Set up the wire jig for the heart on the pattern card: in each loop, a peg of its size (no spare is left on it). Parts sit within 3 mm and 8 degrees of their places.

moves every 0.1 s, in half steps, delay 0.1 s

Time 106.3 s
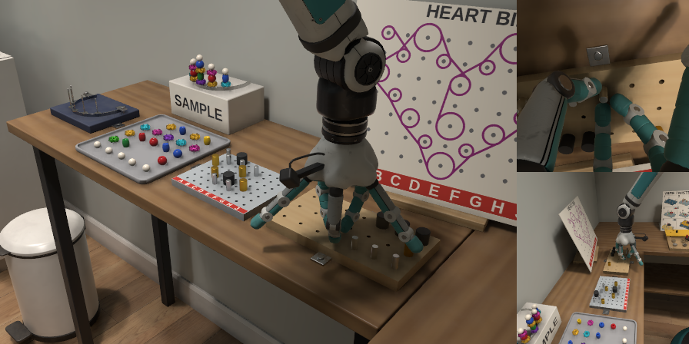C528 R528607409500600500526500596016t500484646i612463630m509513647r490513646l388463630e469467377

R498498499
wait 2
Rt500501500m499498500r501499500l499500499
Rt500504500m497495500r503496500
Rt500504500
Rt500504500m497495499r503496500
Rt500504500m496495499r503496500
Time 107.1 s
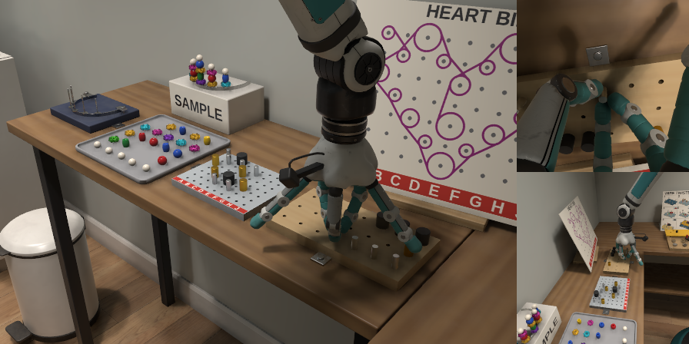C528 R528607409500600500526500596010t500487646i612463630m507510647r492511647l389464631e469467377

Rt500505500m496495501r503496500
Rt500501499m498499499r501499499
R498500499t500503497i499501501m497497496r502497497l500500499
R498498499i497501503m497496495l502501501
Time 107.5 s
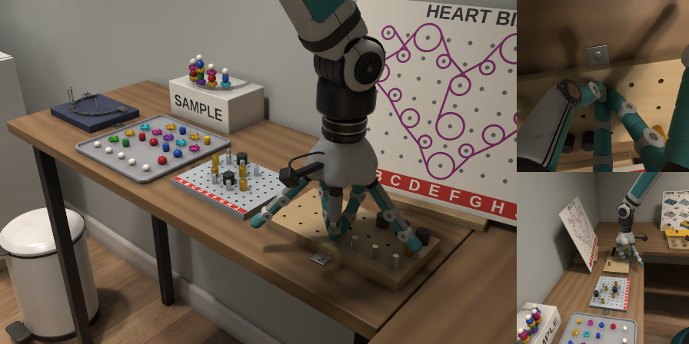C528 R528607409500600500526500596006t500489648i612463630m506508649r493509648l389464631e469467377

R500484500i496501503m498497497r502498498l502501502
R497470503i496501503l501500501
R483458519t500503499i496501503
R467454540i495502504
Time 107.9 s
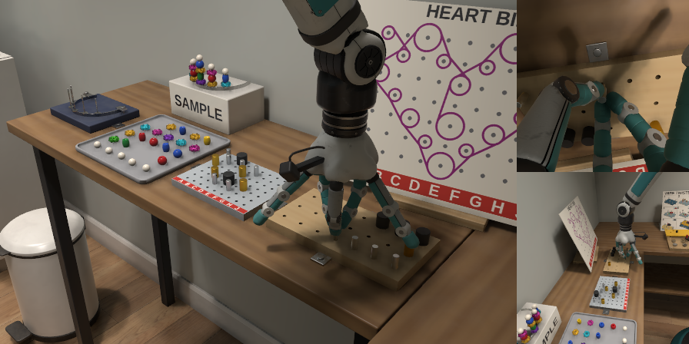C528 R528604410500600500526500596005t500489646i608465633m506508647r494508646l393465635e468465377

R452466560
R444482574i496501503
R439492580
R439498580
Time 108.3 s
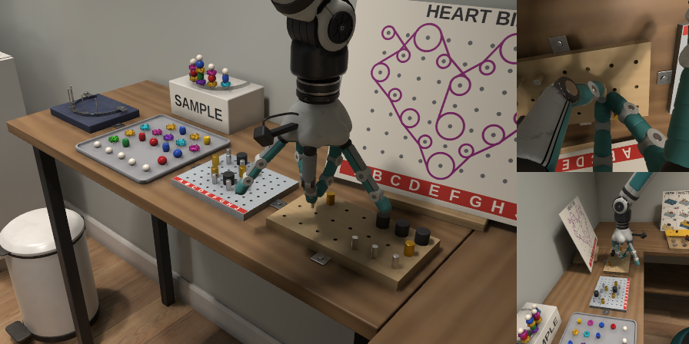C528 R518597423500600500526500596005t500489647i603466637m506508647r494508646l393465635e461460382

R439506578
R442514577
R447522571
R455528559
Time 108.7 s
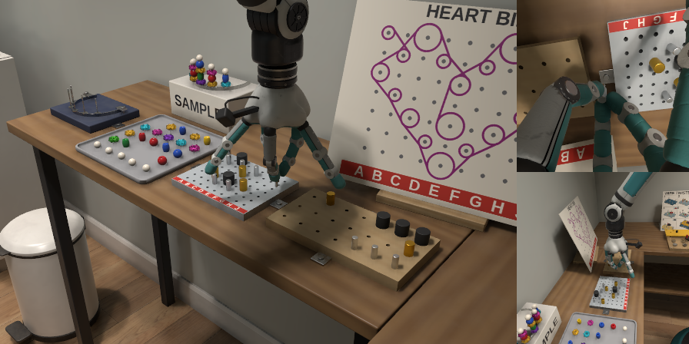C528 R505598441500600499526500596005t500489647i602466638m506508647r494508646l393465635e455462392

R474526534
R489518510
R498508499
hold
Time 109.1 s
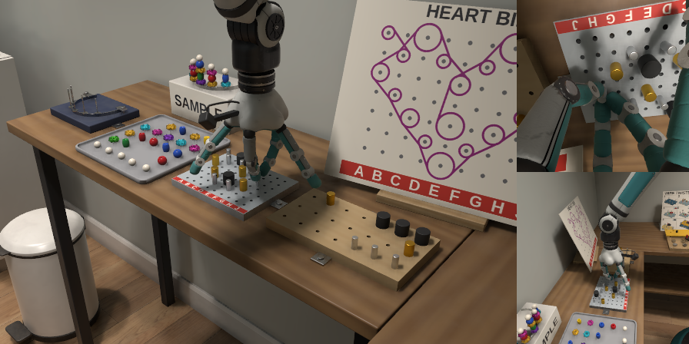C528 R498604450500600499526500596005t500489647i602466638m506508647r494508646l393465635e453466397

hold
hold
hold
Rt500504498m499496498r501498499l501500500
hold
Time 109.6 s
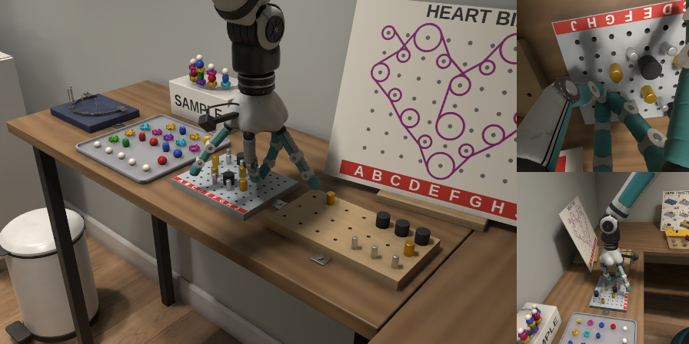C528 R498605450500600500526500596005t500489647i602466638m506508647r494508646l393465635e453467398

R502498496
Rl504502503
hold
hold
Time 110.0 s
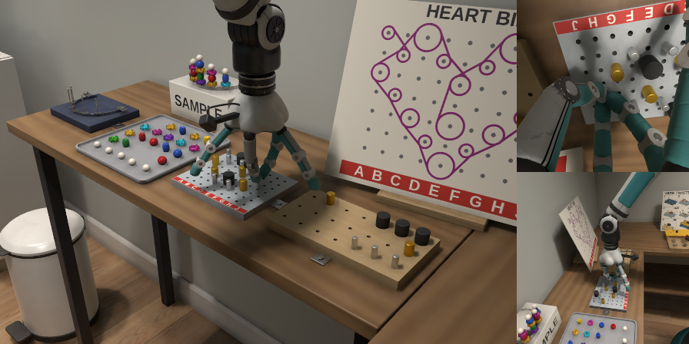C528 R499605449500600500526500596005t500489647i602466638m507508647r493508647l396466636e453467397

hold
hold
R499502497
R499504497
R501506498
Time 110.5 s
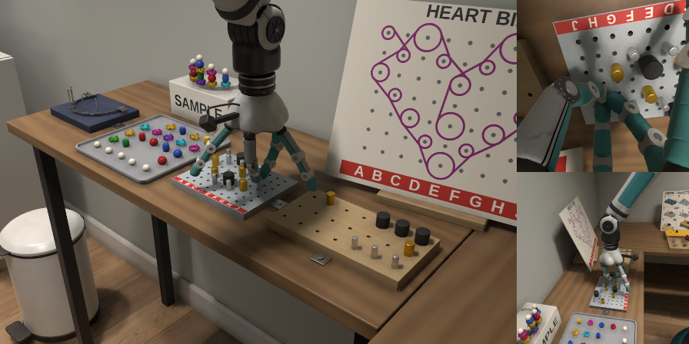C528 R499605449500600500526500596005t500489647i602466638m507508647r493508647l398467638e453467398

R501506498
R499504497m497497498
hold
hold
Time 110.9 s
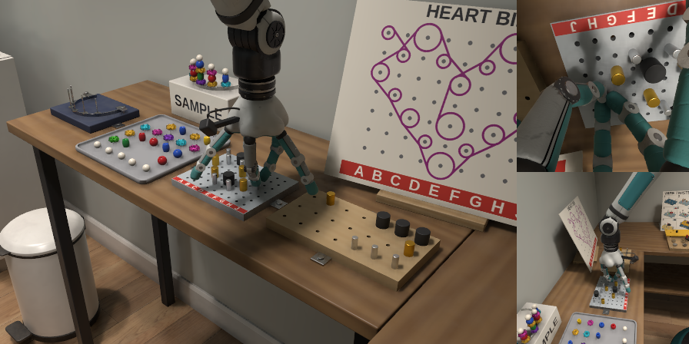C528 R499607449500600500526500596005t500489647i602466638m507508647r493508647l398467638e453468398

R501498498
hold
R501500498
R499504497
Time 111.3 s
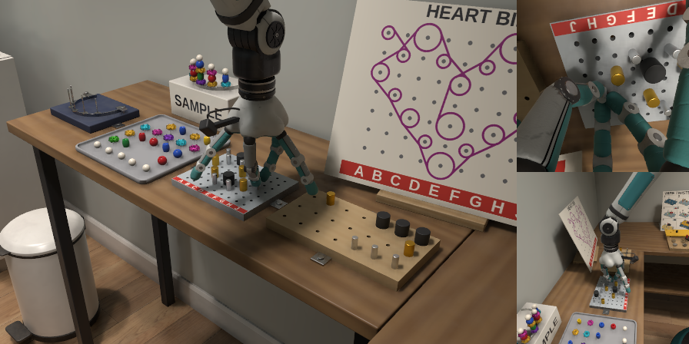C528 R499607449500600500526500596005t500489646i602466638m507508647r493508647l398467638e453468398

R499506497t500502499m499499499r501499500
R499506497t500499500m500499500r500499500
Rm500501500r500501500
Rt500499500m500501500
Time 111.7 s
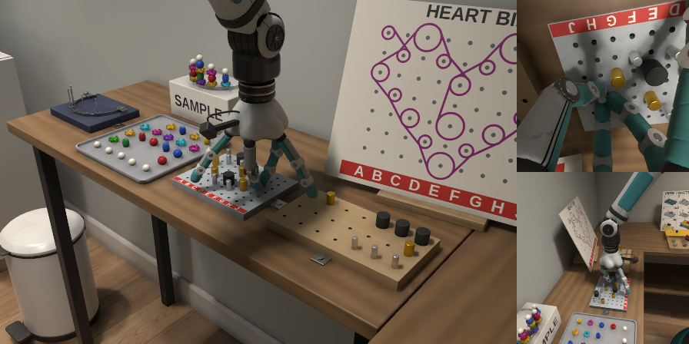C528 R499608449500600500526500596007t500488647i602466638m507508647r493509647l398467638e454469398

Rt500499500m501501500r499501500
Rt500499500m501501500r499501500
R501492498t500497500i502499499m502503500r498503500l498499499
R501480498t500498500i506498495l494498495
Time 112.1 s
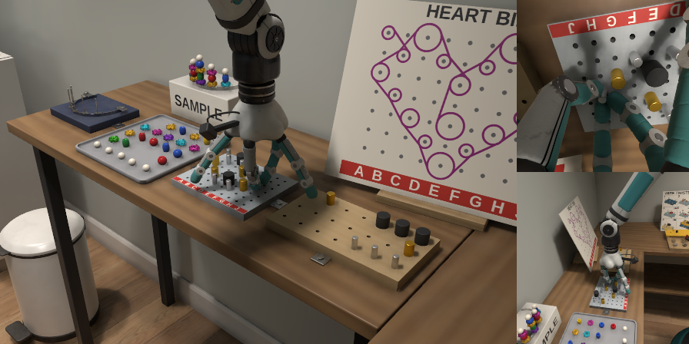C528 R498608449500600500526500596009t500487647i602466638m508509647r492510647l398467638e454469398

R510470491i507498494l492497494
R527464483500498500500i504499497m500502500r500501500l493498494
R548470475500494500500t500497500i508498493m501503500r499502500l495498495
R566486468500492500500t500496500i507498494m502503500r498503500l497499497
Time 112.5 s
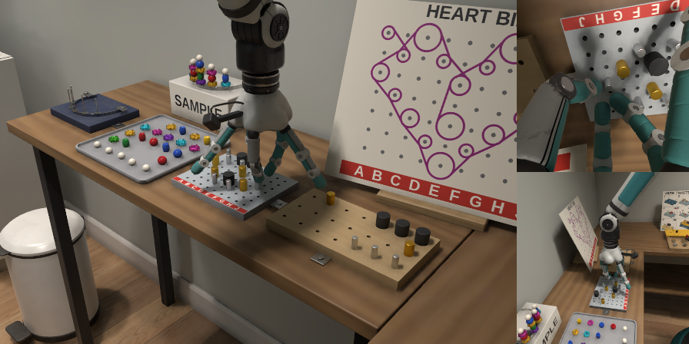C528 R501603448500600500526500597014t500485647i606465635m509512647r491512647l391465633e454466396

R573496464500494500500
R574498465500494500500
R572500466501492498500l499500499
R570506465501492498500
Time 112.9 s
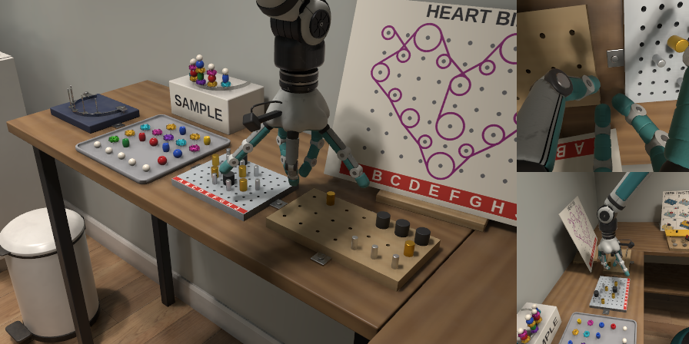C528 R517601441500600500520500598021t500481647i613463629m511515647r489515647l388464630e461469391

R556510472
R531520483500498500500
R511522494
R502518496
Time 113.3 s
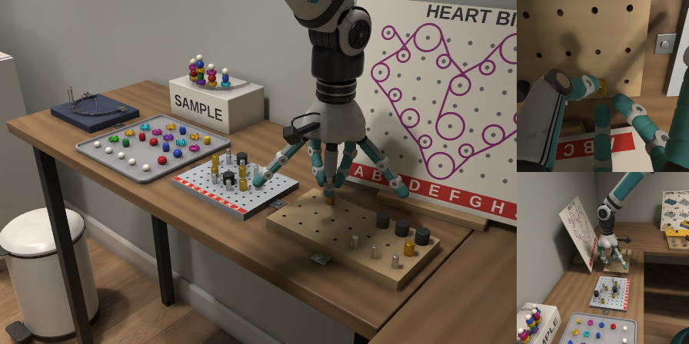C528 R529604436500600500516500599022t500481647i613463629m511515647r489515647l387464629e467475389

R499510497
hold
R498500499
hold
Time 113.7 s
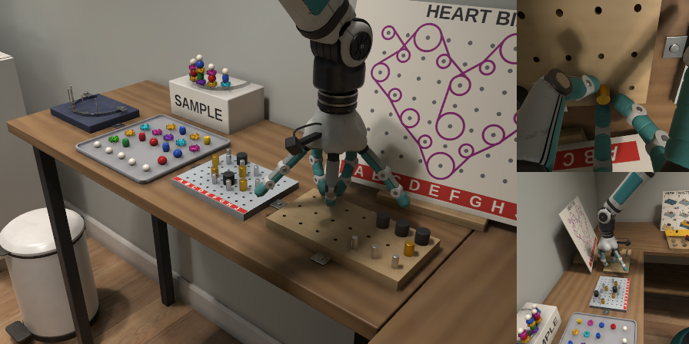C528 R529607435500600500516500599022t500481647i613463629m511515647r489515647l387464629e467477389

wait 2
Rt500502500m498498500r502498500
Rt500505500m496495500r504495500
Rt500505500
Rt500505500m496495499r504495499
Rt500505500m496494499r504495499
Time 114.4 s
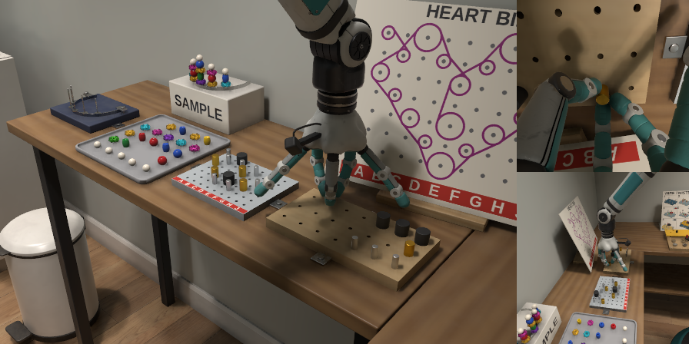C528 R529607435500600500516500599015t500484647i613463629m509512648r491513647l387464629e467477389

Rt500502498m498497498r502498498
R501496498t500504497i498501502m497497497r502497497l502501502
R499484497i496501504l504501503
R496470500i495502504r502497498l504501504
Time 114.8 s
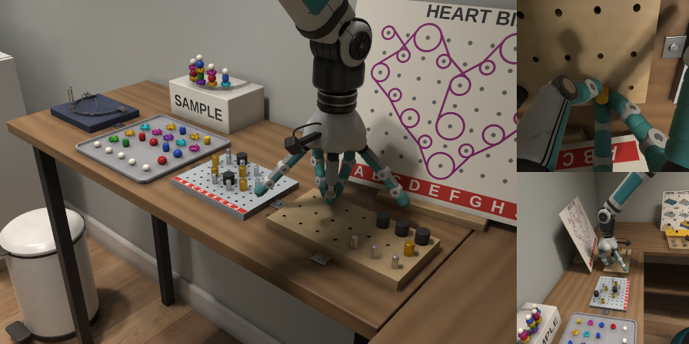C528 R529607435500600500516500599010t500486647i613463629m508510647r492510647l388464629e467477389

R483458508i496501504m498497498l504501503
R468452519l504501503
R451466527l505502504
R440484533
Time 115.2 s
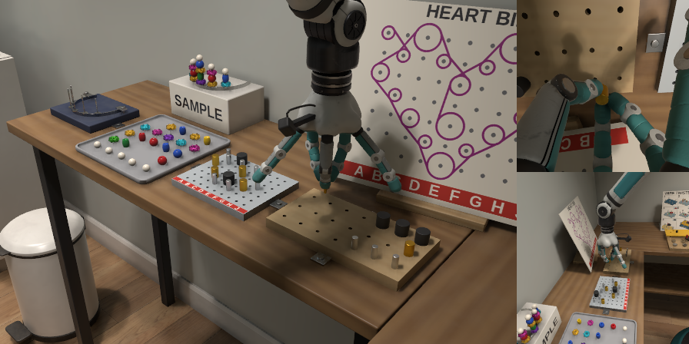C528 R525599438500600500516500599010t500486647i607465635m508510647r492510647l393465634e464470389

R436500535i499500501l503501502
R436512535l503501503
R442522533
R451528527
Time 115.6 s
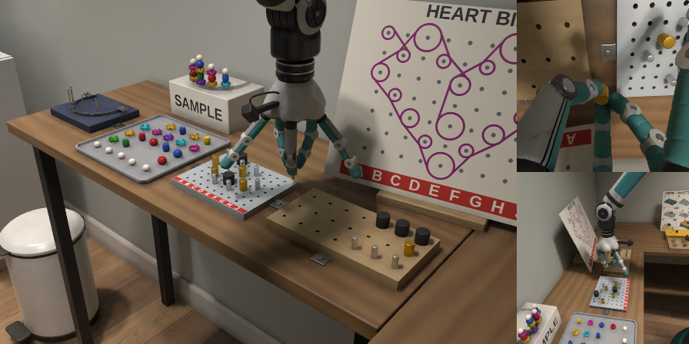C528 R512599445500600500516500599010t500486647i607465635m508510647r492510647l397467637e457467393

R470526513
R489518504r502498499l499499499
R498508499
hold
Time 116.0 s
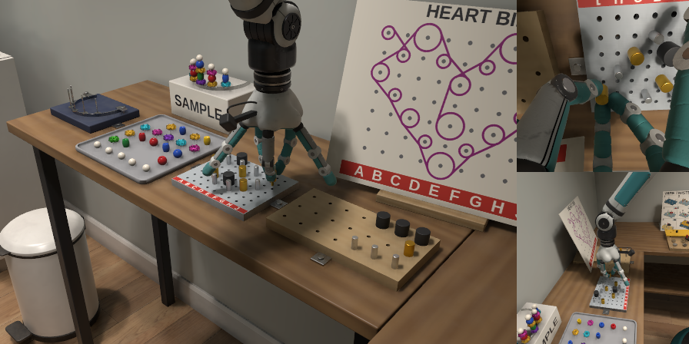C528 R505604450500600500516500599010t500486647i606465635m508510647r492510647l398467638e455469397

hold
hold
R501500498
hold
R501502498
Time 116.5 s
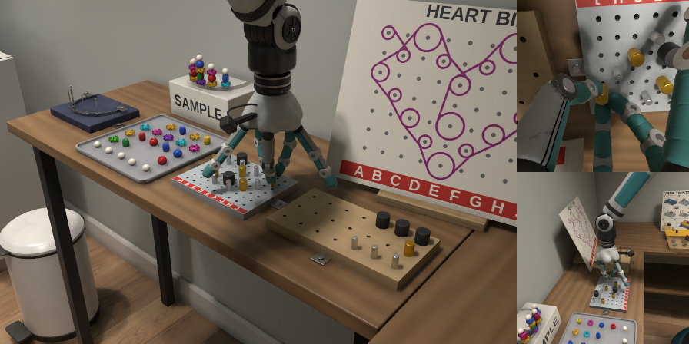C528 R505605450500600500516500599010t500486647i606465635m508510647r492511647l397466637e456469397

R499504497
R499506497
R499506497
hold
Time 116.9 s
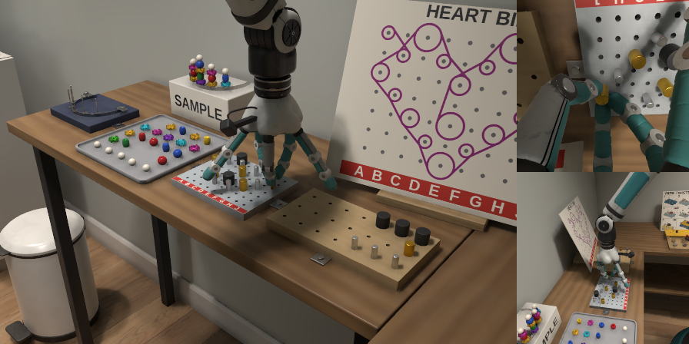C528 R505606450500600500516500599010t500486647i606465635m508510647r492511647l397466637e456470397

hold
hold
R501502498
R501508498t500503498m498498499
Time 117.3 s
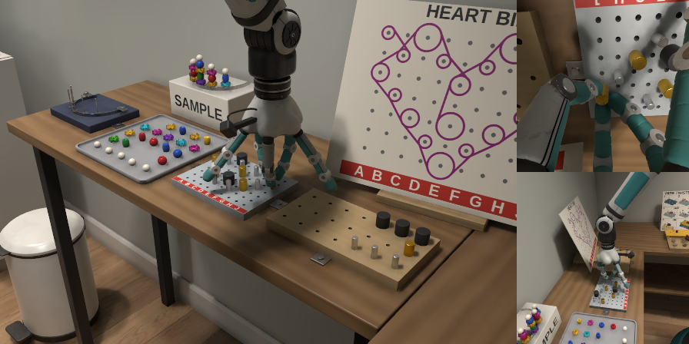C528 R505607450500600500516500599010t500486647i606465635m508510647r492511647l397466637e456471398

R499508497t500501500m499499500r501499500
R499504497t500499500m500501500r500501500
Rr499501500
Rt500499500m501501500
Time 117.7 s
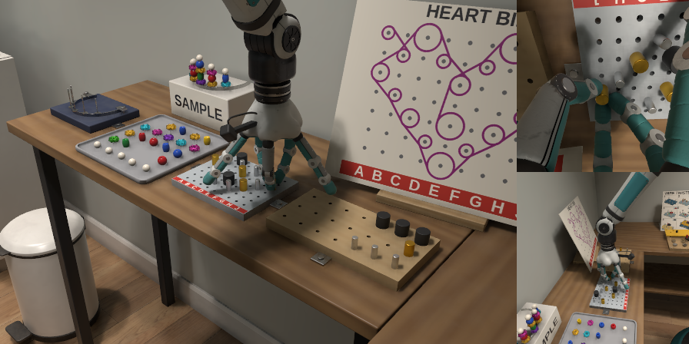C528 R505608450500600500516500599012t500485647i606465635m508511647r492512647l397466637e456472398

Rt500499500m501501500r499501500
R501496498t500497500m502502500r498502500
R501484498i501500499m502503500r498503500l499500499
R504472495i504499497l495499496
R521466481500504500500i505499496m501502500l493498494
R542466464500510500500i507498494l493498494
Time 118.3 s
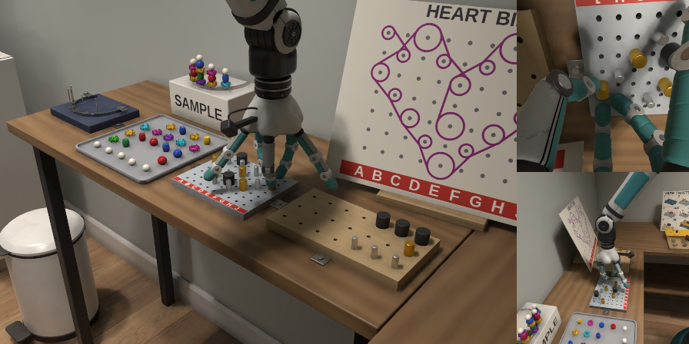C528 R505605450500600500516500599019t500482647i606466636m510514647r490514647l395466636e456470397

R564478449500514500500t500496500i504499496m502503500r498503500
R579492439500516500500i503499497m503504500l497499497
R584498434500518500500t500496500r498503500
R584498434500518500500
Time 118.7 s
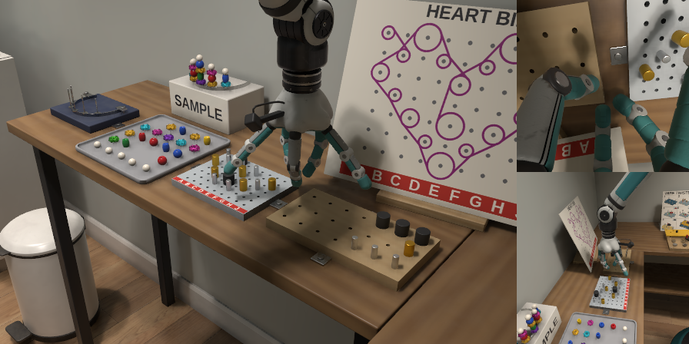C528 R516601442500600500524500597023t500480647i611464631m511516647r489516647l389464631e461469391

R585498435500518500500
R584500434500520500500
R584498434500520500500
R580498437501518498500
